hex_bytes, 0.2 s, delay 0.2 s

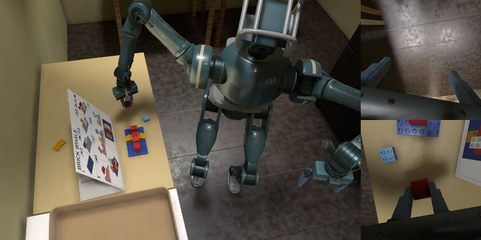R -217 1192 970, 0 100 1, -87 0 -50, 31. L 506 941 427, 0 100 0, 99 0 -16, 110. Base. Camera 1292, 3 81 59, 100 -4 0

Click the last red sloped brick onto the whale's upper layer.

AB08447DD7F5802936FFF800800800800800800000800800800
